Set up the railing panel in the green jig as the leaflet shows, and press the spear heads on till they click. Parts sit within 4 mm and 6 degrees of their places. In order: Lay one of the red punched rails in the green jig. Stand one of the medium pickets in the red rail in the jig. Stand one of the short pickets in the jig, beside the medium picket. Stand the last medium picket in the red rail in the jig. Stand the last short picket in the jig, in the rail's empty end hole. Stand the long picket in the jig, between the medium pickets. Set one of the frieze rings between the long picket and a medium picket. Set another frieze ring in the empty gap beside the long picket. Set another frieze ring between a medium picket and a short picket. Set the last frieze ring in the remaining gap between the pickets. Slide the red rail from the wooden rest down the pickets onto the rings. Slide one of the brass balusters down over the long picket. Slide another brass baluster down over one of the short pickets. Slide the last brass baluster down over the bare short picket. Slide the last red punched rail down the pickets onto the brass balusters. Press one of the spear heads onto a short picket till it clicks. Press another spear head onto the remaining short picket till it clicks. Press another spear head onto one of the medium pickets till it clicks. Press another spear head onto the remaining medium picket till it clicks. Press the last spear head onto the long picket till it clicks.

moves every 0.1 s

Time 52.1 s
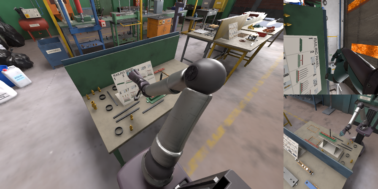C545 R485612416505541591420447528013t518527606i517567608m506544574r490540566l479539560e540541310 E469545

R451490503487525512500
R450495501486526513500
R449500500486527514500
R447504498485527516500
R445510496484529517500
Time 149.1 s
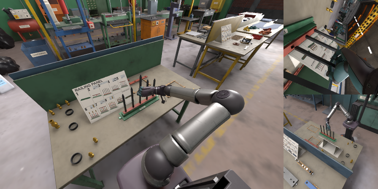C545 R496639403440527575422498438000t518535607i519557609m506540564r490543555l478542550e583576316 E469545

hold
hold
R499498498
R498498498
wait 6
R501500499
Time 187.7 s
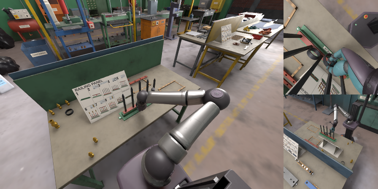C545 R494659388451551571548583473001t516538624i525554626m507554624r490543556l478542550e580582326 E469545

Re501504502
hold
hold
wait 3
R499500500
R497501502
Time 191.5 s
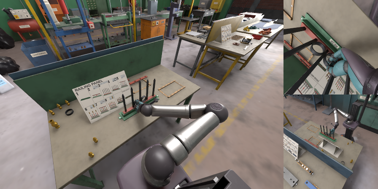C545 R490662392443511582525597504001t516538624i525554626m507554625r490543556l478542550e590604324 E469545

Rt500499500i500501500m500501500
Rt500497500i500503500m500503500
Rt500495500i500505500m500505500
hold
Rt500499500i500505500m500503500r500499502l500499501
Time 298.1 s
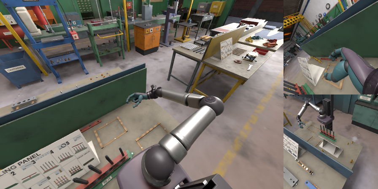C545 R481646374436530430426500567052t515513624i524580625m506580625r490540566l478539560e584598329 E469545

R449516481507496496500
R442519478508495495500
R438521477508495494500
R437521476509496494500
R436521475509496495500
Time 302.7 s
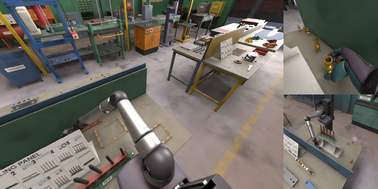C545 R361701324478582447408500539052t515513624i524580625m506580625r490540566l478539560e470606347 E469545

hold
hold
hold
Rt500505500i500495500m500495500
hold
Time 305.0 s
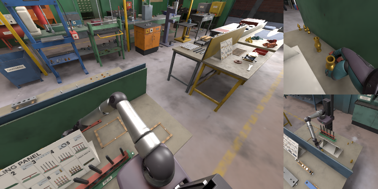C545 R361703323478582447408500539029t515525624i524568625m506569625r490541558l479540553e469608347 E469545

R502493500
R501486500
R501478500r500501499l500501499
R501469500t501516496m500492497
R503460501t501518496i499491498m500491497r499502499
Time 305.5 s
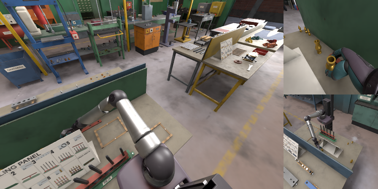C545 R361697323477582447408500539029t515524624i524567625m506569625r490542556l478541551e469602346 E469545

R504452502500499500500t502520495i499490498m500490497
R507446503499498500500t502521494m500489496
R510441504499496500500i499490497
R513438505499494500500
R517435506500493501500
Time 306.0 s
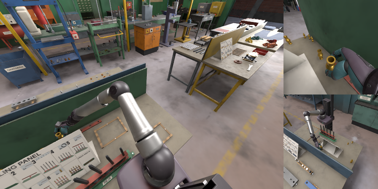C545 R364674325479582446407500536028t515525624i524567625m506568625r490543556l478542551e475585344 E469545

R521434504500491501500
R524434502500490501500
R528436498500488501500
R531439494500487501500
R535442489500485501500
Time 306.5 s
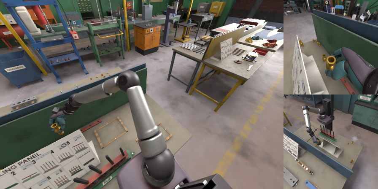C545 R372650325485582444403498524028t515525624i524566625m506568625r490543556l478542551e488570342 E469545

R540447483500483501500
R544452478500482501500
R548459472500481502500
R550465468500480502500
R552472464500479501500
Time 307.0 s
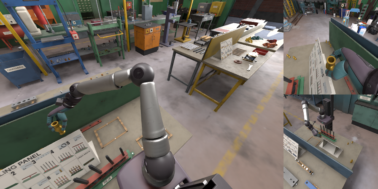C545 R392628315499582443400496496028t515525624i524566625m506568625r490543556l478542551e503560339 E469545

R553477462500479501500t503521494
R554481460500479501500
R554483459500479501500
R555485458500479500500
R555487457500480499500
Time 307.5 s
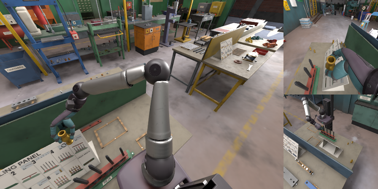C545 R413620300513583445405495469028t515525624i524566625m506568625r490543556l478542551e517554335 E469545

R553490457500481498500
R551493458500483498500
R545498463500485497500
R539504468500488497500
R530509476500491497500
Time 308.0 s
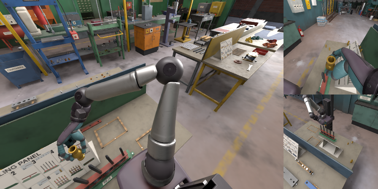C545 R434618283529583452416498446028t516525624i524566625m506568625r490543556l478542551e525550330 E469545

R522513482500494498500
R513514489500496499500
R507513494
R503510498
R502506499
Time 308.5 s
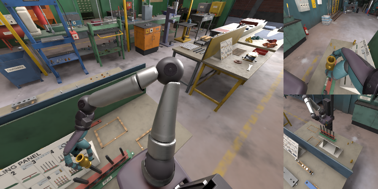C545 R442624277534582454420500440028t516525624i524566625m506568625r490543556l478542551e525550331 E469545

R501503500
hold
hold
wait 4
R501499499
R501500499501500500500
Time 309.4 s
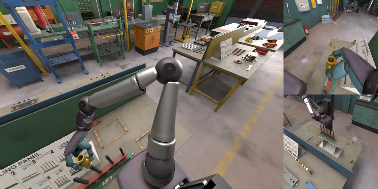C545 R441625277534582454420500440028t516525624i524566625m506568625r490543556l478542551e525551331 E469545

R500501498502500501500
R500503498503500501500
R500504497504500502500
R500505498504500502500
R500505498
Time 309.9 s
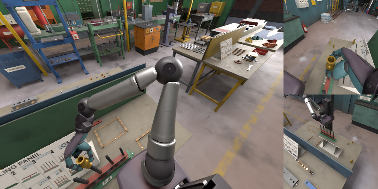C545 R441627277533585458420501440028t516525624i524566625m506568625r490543556l478542551e524550330 E469545

R501505499502500501500
R501506499
R501506499
R501506499
R501506499
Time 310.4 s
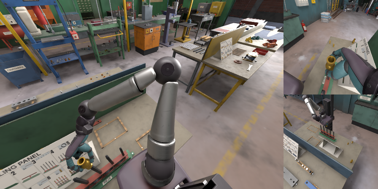C545 R441630277532585459420502440028t516525624i524566625m506568625r490543556l478542551e523550330 E469545

R501506500
R501506500
R501505500
R502503499t503522494
R502502499
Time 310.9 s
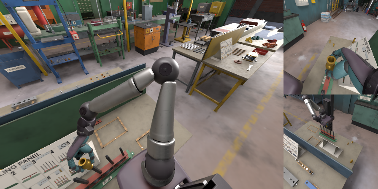C545 R441633277532585459420502440028t516525624i524567625m506568625r490543556l478542551e522551332 E469545

hold
hold
hold
R501500500
R501503500
R501510500
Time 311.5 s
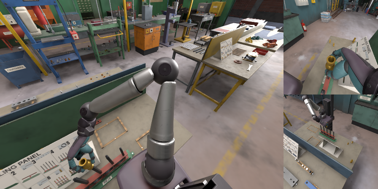C545 R441634277532585459420502440028t516525624i524567625m506568625r490543556l478542551e522551332 E469545

R502517499
R502525499
R502532500
R502536500
R502539500
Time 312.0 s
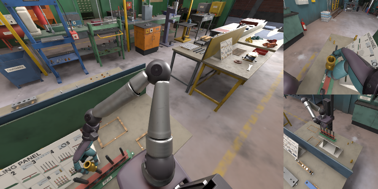C545 R441647277533585459420502440028t516525624i524567625m506568625r490543556l478542551e517556338 E469545

R502539500
R502539500
R502539500
R502538500
R502536500
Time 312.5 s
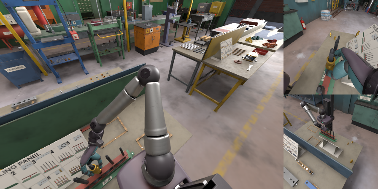C545 R441664277533585459420502440028t516525624i524567625m506568625r490543556l478542551e509566345 E469545

R502532499
R502525500
R502518500
R501511500
hold
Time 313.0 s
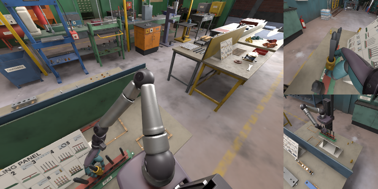C545 R442673277533585459420502440028t516525624i524567625m506568625r490543556l478542551e504573349 E469545

R501502499
hold
R501501500t500522494i498491498m500491497
hold
hold
R501499499
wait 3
R501499500
hold
hold
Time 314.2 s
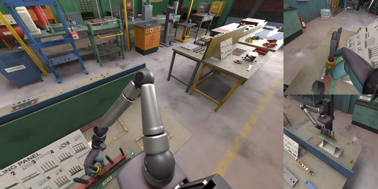C545 R442674277532585459420502440029t516524624i524567625m506569625r490543556l478542551e504573349 E469545

hold
R501500499t500515496i499493498m500493498
Rt500504499i500498499m500498499
Rt500499500i500501500m500501500
Rt500497500i500504500m500503500
Rt500495500i500506500m500505500
Rt499492500i499509500m500509500r500499502l500499501
Rt499494500m500506500r500498506l501498505
Rt499497500i500503500r500499505l500499504
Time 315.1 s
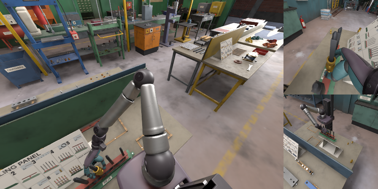C545 R442674277532585459420502440046t516516624i524577625m506577625r490542558l478540552e503573349 E469545

Rr501497504l501499506
Rr500498504
Rr500499503l501499504
Rl500500502
Rr500501501
Rr500501501
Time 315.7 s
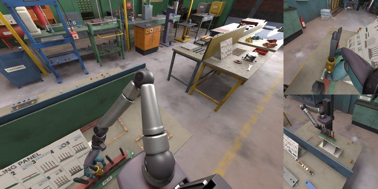C545 R442674277532585459420502440047t515516624i524577625m506578625r490540565l478539560e503573349 E469545

Rr500501501
Rr500500501
R501499500
R500498501
R499495503
R496489505
R493482508
R487474512501501499500
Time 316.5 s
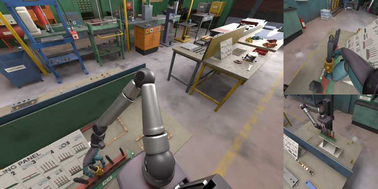C545 R440671278532585459420502440047t515516624i524577625m506578625r490540566l479539560e505571349 E469545

R481468515502503498500
R473463517503505497500
R465461518504508496500
R458460520505511495500
R453461521506514495500
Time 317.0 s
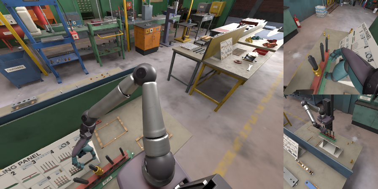C545 R428656286533586460415508447047t515516624i524577625m506578625r490540566l479539560e504561340 E469545

R451461524507516495500
R450462527508517496500
R451463531508519497500
R451467535507520498500
R452472539507521499500
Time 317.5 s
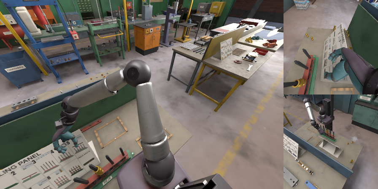C545 R406640299528588461406518472047t515516624i524577625m506578625r490540566l479539560e497552329 E469545

R452480540507521501500
R452491540507521503500
R453503538506520504500
R455518533506518505500
R459531528506515506500
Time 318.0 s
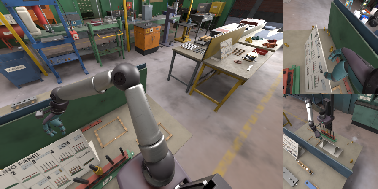C545 R385637315514592463401517503047t515516624i524577625m506578625r490540566l479539560e486554326 E469545

R464544520506511507500
R469553514506508508500
R475558508505504508500
R482558503505502508500
R488552500504500507500
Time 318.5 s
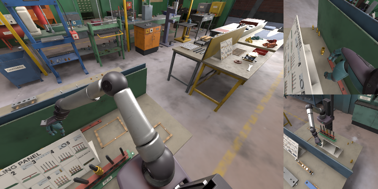C545 R371656322502595468401507515047t515516624i524577625m506578625r490540566l479539560e474565329 E469545

R493543497504499506500
R496530497503499504500
R498519498
R500509499
R501503499501500501500
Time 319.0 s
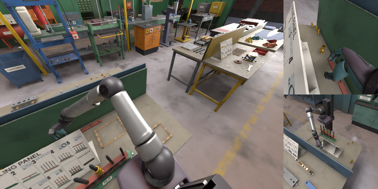C545 R368672322497596472401501514047t515516624i524577625m506578625r490540566l479539560e470572332 E469545

hold
hold
hold
B500501500
R501499500 B499510500
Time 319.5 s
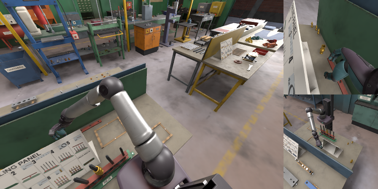C545 R368672321496596473401500514047t515516624i524577625m506578625r490540566l479539560e470572332 E469545

B497525500
B495540500
B494549500
B494551500
B495545500
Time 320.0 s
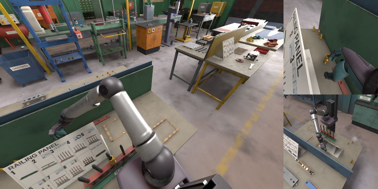C544 R368672321496596473401500514047t515516624i524577625m506578625r490540566l479539560e472572334 E469545

B496533501
B498517501
hold
hold
hold
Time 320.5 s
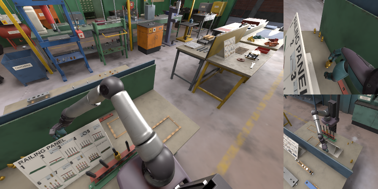C545 R368672322496596473401500515047t515516624i524577625m506578625r490540566l479539560e470572332 E469545

hold
hold
hold
hold
R498501501
R493505503
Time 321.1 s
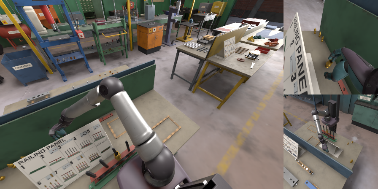C545 R367672322496596473401500514047t515516624i524577625m506578625r490540566l479539560e470572332 E469545

R485511506
R478516509
R474518511
R474519511
R479515509
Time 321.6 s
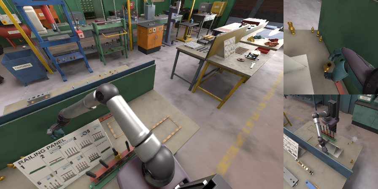C545 R358679325496596473401500514047t515516624i524577625m506578625r490540566l479539560e463582333 E469545

R485511506
R492505503
hold
hold
hold
hold
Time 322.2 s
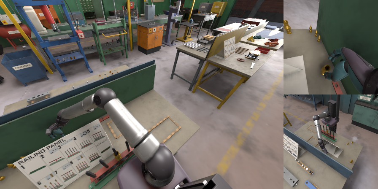C545 R354682327496596473401500514047t515516624i524577625m506578625r490540566l479539560e459587332 E469545

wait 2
R501503500t500504500i499499500m500499500
R501508500t500512498i499495499m500495499r500500498l500500498
R501517500t500505500i500498500m500498500r500501500l501500500
R501522500t500498500r500500501
R501524500l500500501
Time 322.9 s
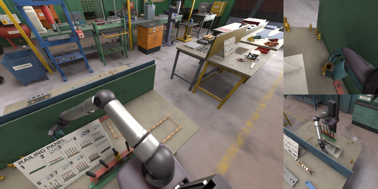C545 R354688327496596473401500514040t515521624i524575625m506575625r490540566l479539559e458591333 E469545

R501522500500500501500
R501516500
R501511500
hold
hold
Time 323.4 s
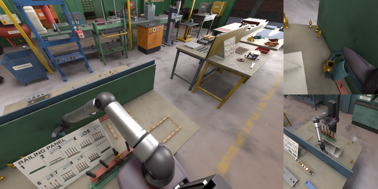C545 R354694327496596473401500514042t515519624i524575625m506575625r490540566l478539560e457596334 E469545

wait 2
Rt500505500i500495500m500495500
hold
Ri500495500m500495500
Rt500504500i500495500m500495500
Ri500495500m500495500
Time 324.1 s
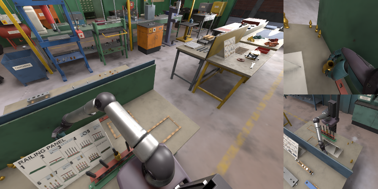C545 R354694327495596473401499514030t515524624i524569625m506569625r490540566l478539560e457596334 E469545

Rt500503500i500495500m500495500
Rt500503500i500495500m500495500
Rt500504500i500495500m500495500
Ri500495500m500495500
Rt499500500i500499500m500499500
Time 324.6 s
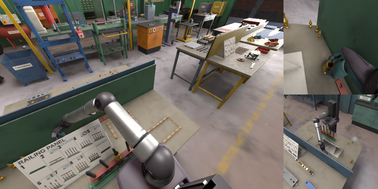C545 R354694327495596473401499514020t516528624i524562626m507562626r490540566l478539560e457596334 E469545

Rt500508498i499497498m500497498r500500499l501500499
Rt501516495i498493497m499494496r500500497l501500497
Rt502521493i498490497m499491496
Rr500500497l501500497
Ri498489496m500490496r500500497
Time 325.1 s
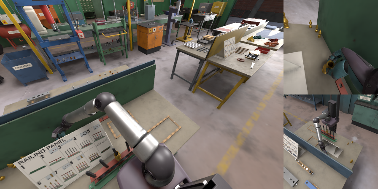C545 R354694327495596473401499514016t515530623i524561625m506561625r490540563l479539557e457596334 E469545

Ri498489496r500500497l500500498
Rr500500497l500500498
Rm500491497r500500497l500500498
hold
Rr500501498l500501498
R501497500
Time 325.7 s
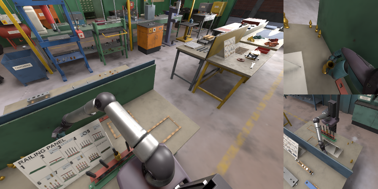C545 R354694327495596473401499514016t515530624i524561625m507561625r491540558l479540553e457596334 E469545

R501494500
R502487500m499491496r499501499l500501499
R503477499
R505466499500500501500
R508454499499500502500r500501499l500501499
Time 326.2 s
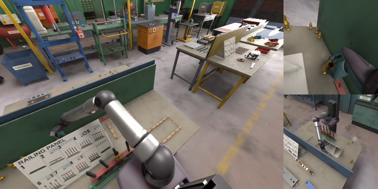C545 R354690327496596473401499514016t515530624i524561625m506561625r490541557l478541551e459591334 E469545

R513444499499499503500
R518437499499499504500
R522434498499498505500r500502499
R524433498499498505500
R526433498499496504500
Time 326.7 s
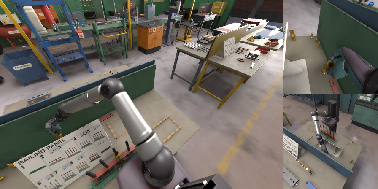C545 R361663327490595472401493513016t515530624i524561625m506561625r490543556l478542551e471574335 E469545

R528433498499495502500
R530434496499494501500
R533436494499493500500
R536439489498491499500
R540444484499488498500
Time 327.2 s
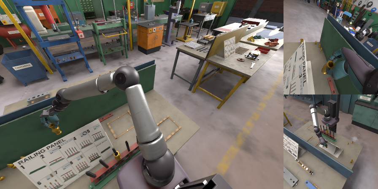C545 R372638325490595470401491506016t515530624i524561625m506561625r490543555l478542551e488559333 E469545

R544450478499486498500
R548456473499485498500
R550463468499484497500
R552470463499483497500
R552477458500482497500e535485489
